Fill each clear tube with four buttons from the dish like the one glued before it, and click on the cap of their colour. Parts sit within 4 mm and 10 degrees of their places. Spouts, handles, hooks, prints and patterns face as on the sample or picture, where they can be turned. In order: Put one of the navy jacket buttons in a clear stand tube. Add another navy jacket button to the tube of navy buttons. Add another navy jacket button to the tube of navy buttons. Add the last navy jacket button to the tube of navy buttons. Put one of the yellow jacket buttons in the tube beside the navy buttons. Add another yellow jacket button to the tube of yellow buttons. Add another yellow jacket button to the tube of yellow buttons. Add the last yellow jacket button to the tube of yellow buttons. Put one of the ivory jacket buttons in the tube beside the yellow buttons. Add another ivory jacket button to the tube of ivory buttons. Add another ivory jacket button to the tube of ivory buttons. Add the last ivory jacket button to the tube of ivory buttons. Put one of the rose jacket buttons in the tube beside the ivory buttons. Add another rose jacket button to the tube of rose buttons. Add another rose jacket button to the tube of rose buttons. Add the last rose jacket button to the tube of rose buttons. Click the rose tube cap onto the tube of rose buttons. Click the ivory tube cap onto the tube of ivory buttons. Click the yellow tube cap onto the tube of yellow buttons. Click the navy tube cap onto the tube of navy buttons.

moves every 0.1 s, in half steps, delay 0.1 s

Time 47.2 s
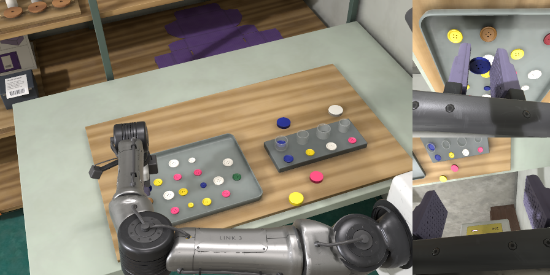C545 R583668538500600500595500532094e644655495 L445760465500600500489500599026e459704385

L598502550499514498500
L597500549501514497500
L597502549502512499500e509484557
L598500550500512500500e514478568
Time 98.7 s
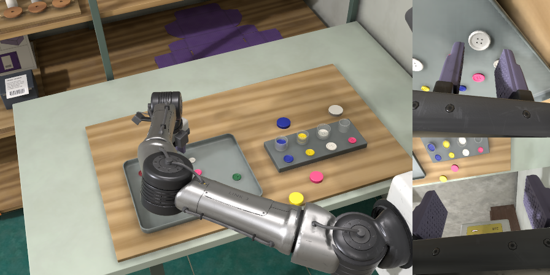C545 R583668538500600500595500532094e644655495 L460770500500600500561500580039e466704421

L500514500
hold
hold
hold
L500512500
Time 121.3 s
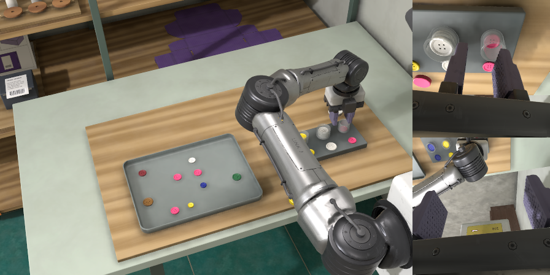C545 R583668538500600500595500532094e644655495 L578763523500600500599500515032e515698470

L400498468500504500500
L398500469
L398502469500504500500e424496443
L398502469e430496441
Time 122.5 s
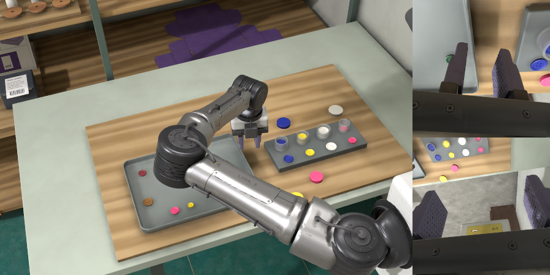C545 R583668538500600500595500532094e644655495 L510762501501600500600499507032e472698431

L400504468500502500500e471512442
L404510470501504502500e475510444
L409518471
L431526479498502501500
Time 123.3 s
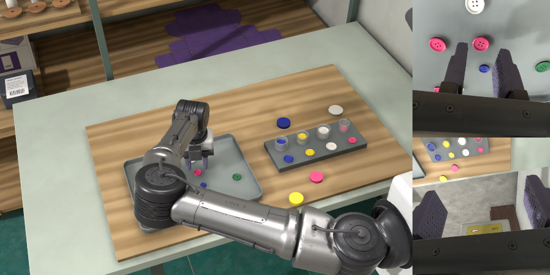C545 R583668538500600500595500532094e644655495 L476770491500600500600500503032e463704413

hold
hold
L500500500
L500502500
L500512500500502500500
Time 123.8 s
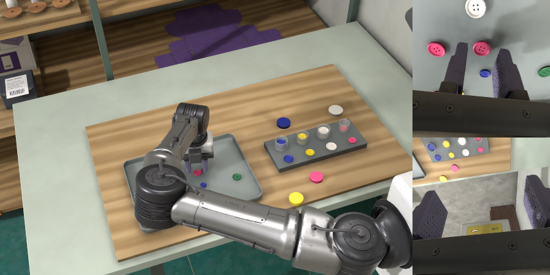C545 R583668538500600500595500532094e644655495 L476772491500600500600500503032e463705413

L500522500
L500524500
L500518500
L500508500
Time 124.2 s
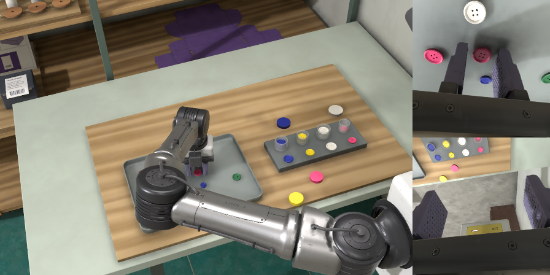C545 R583668538500600500595500532094e644655495 L476775491500600500600500502032e463706414

hold
L500500500500500500467
hold
hold
hold
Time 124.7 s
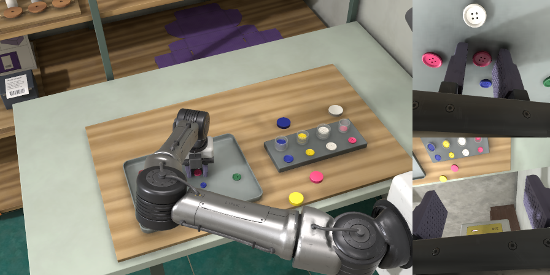C545 R583668538500600500595500532094e644655495 L476777491500600500600500502032e463707414

hold
hold
hold
hold
L503482501500498500500
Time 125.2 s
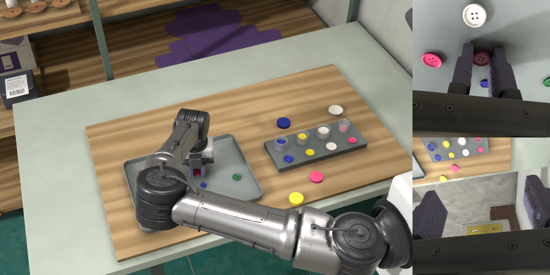C545 R583668538500600500595500532094e644655495 L476777491500600500600500502021e463707414

L507460503500494500500e501480497
L525442510500488500500e503472501
L552436516500486500500e509468518
L579448525500486500500e515474533
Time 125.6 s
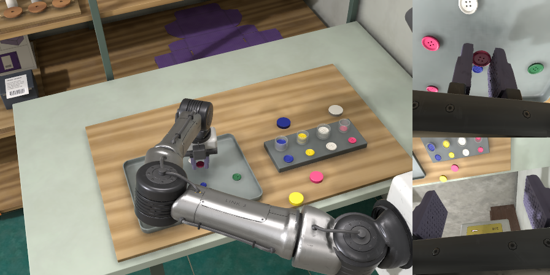C545 R583668538500600500595500532094e644655495 L480768492500600500600500509021e464703414

L596468530500484500500e521476546
L605486531500484500500
L606496533500486500500
L606500533499486498500
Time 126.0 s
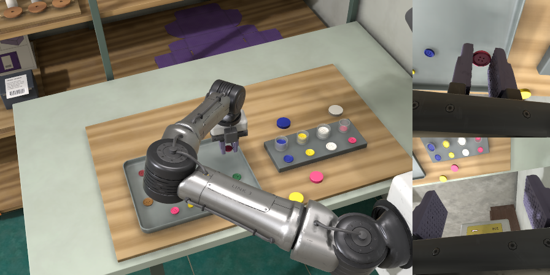C545 R583668538500600500595500532094e644655495 L501761499499600500598501520021e468698424

L606498533501484497500e542488568
L605498531502484499500
L605498531500486500500
L606498533500486500500
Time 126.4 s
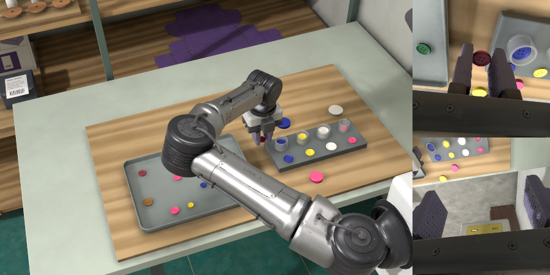C545 R583668538500600500595500532094e644656495 L521761505500600500595500530021e477696439

L606498533500484500500e565490570
L607498532500484500500
L606498533502486499500
L605500531502486499500
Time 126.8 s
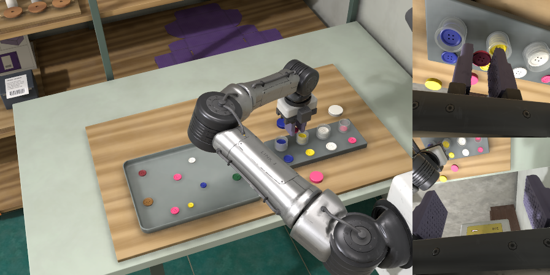C545 R583668538500600500595500532094e644655495 L544761512500600500591501541021e491695454

L605500531500484500500e579500554
L602502531500484500500e584498550
L596504530502486499500e583504546
L579510525502488499500e568508534
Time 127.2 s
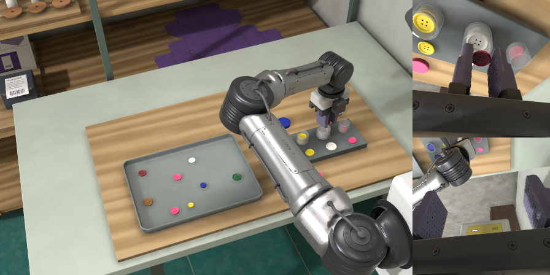C545 R583668538500600500595500532094e644655495 L570761520500600500585500552021e508695466

L560516518500492500500
L535518510500496500500
L518518505
L504514502
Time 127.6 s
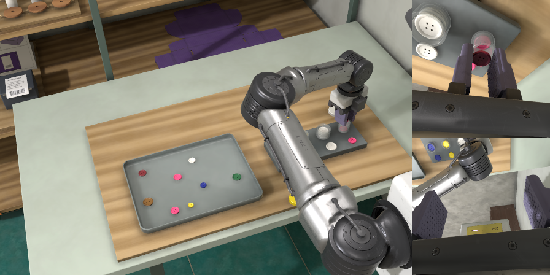C545 R583668538500600500595500532094e644655495 L581764523500600500582500557021e521697472

L500510500
hold
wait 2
L500500500500500500511
hold
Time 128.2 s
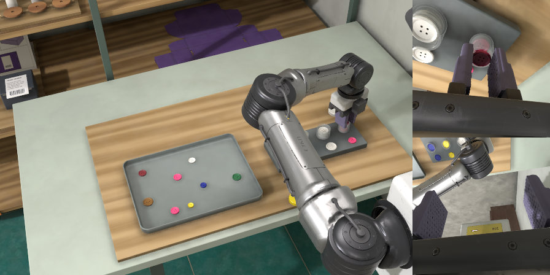C545 R583668538500600500595500532094e644655495 L582766523500600500582500557021e521699473

hold
hold
hold
hold
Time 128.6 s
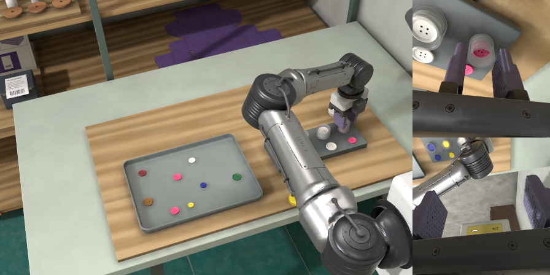C545 R583668538500600500595500532094e644655495 L582766523500600500582500557032e521699473

hold
hold
L489488498
L474478493
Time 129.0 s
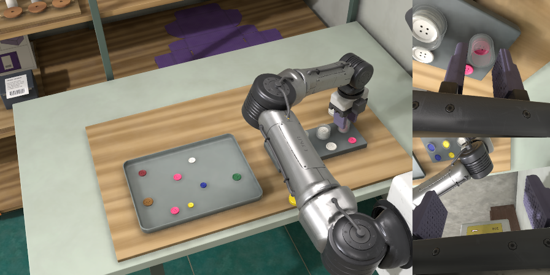C545 R583668538500600500595500532094e644655495 L582766523500600500582500557032e521699473

L444478484500502500500
L417486476
L401492470e418486456
L397498467e419488450
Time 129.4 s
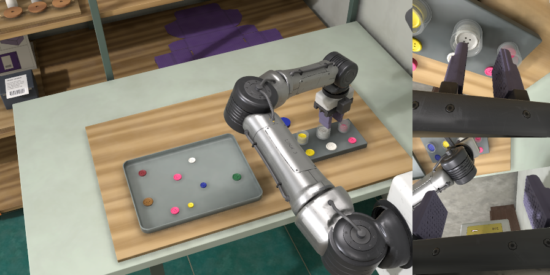C545 R583668538500600500595500532094e644655495 L568762519500600500583500556032e511696468

L397502467500502500500e421494446
L396502470e424498443
L396502470e431500443
L395502469498502501500e433504439
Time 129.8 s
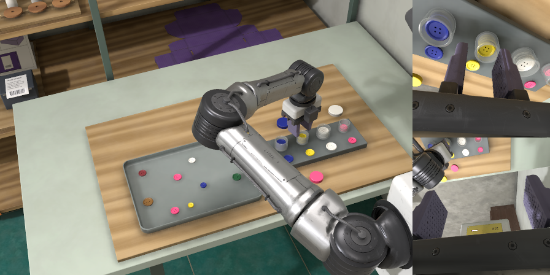C545 R583668538500600500595500532094e644655495 L545762513500600501583499555032e493695456

L395502469e439502437
L395502469
L398502469500502500500
L398500469
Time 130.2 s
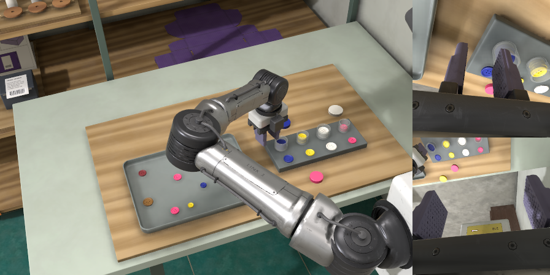C545 R583668538500600500595500532094e644655495 L522762506500600500584500554032e480695442

L395502469
L395502469e464506438
L396502470500502500500e468502437
L396502470e472504439
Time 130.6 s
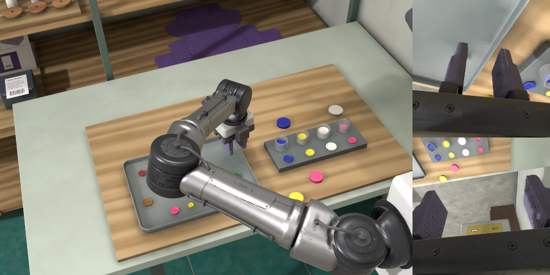C545 R583668538500600500595500532094e644655495 L500763499500600500585500553032e470698427

L395504469
L398504469498502501500
L401510470
L407516472
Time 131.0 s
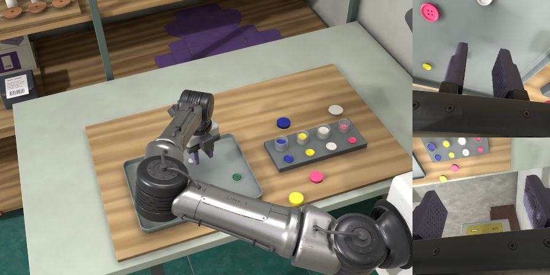C545 R583668538500600500595500532094e644655495 L477763492500600500586500552032e464700414

L428528478
L452534486e496510486
L474532493
L492526498
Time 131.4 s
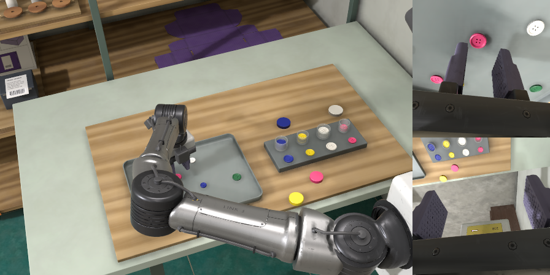C545 R583668538500600500595500532094e644655495 L464769488500600500585500552032e462703408

L500516500
hold
hold
hold
L500510500
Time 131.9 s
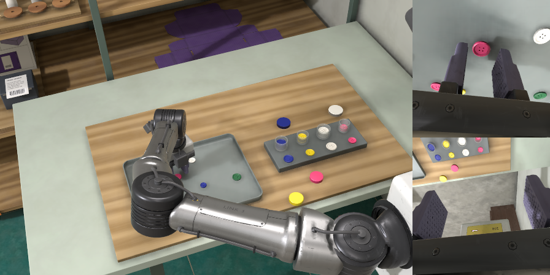C545 R583668538500600500595500532094e644655495 L463772487500600500585500552032e462704409

L500522500
L500524500
L500518500
hold
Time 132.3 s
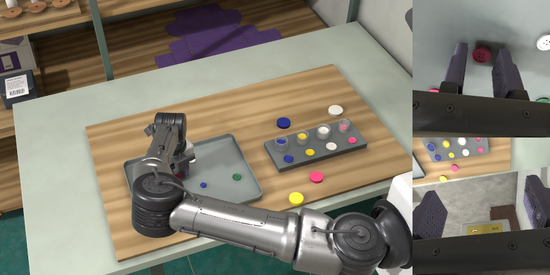C545 R583668538500600500595500532094e644655495 L463776487500600500585500552032e462706409

hold
L500500500500500500468
hold
hold
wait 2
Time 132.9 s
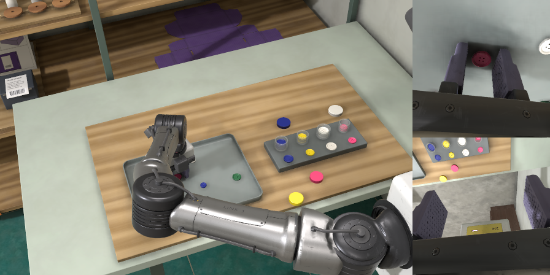C545 R583668538500600500595500532094e644655495 L463777487500600500585500552032e462706410

hold
hold
hold
L501482502
L507460503500502500500
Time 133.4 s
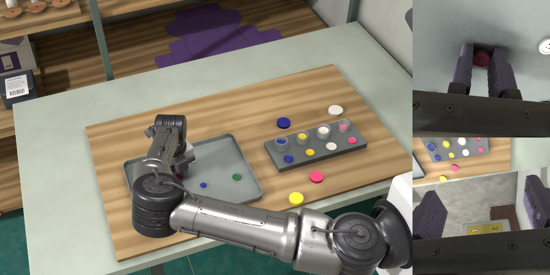C545 R583668538500600500595500532094e644655495 L463777487500600500585500552021e462706410

L527440508500504500500
L552434516e506468508
L580448524500504500500e512466528
L598470529500504500500
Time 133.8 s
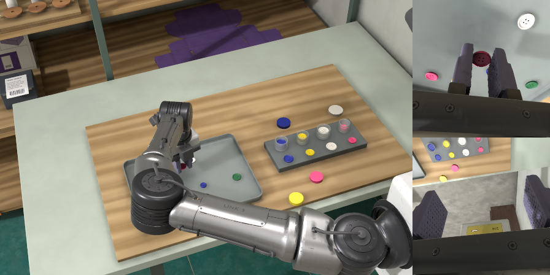C545 R583668538500600500595500532094e644655495 L468766489500600500586500550021e462702410

L607488532500504500500
L609496534499504498500
L609498534499504498500e527486559
L607498532502504499500e532486563
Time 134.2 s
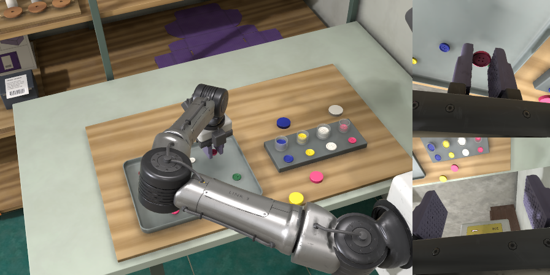C545 R583668538500600500595500532094e644655495 L491762496500600500588501548021e466698420

L606498533502504499500e536490565
L607498532500504500500e541494569
L607500532500504500500e545494568
L607500532e554490570
